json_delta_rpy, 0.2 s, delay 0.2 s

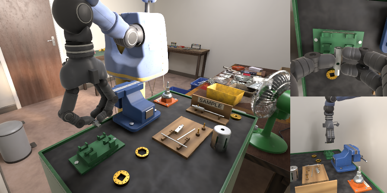R 563 -813 118, 0 3 -100, -1 100 3, 9, tips 0 -17 159, 15 14 160, -15 14 160. Base. Camera 919 -1001 369, -60 68 -42, 75 67 1

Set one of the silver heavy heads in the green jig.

{"arm": {"position": {"x": -1.2, "y": -4.0, "z": -13.0}, "grip": 0.00}}
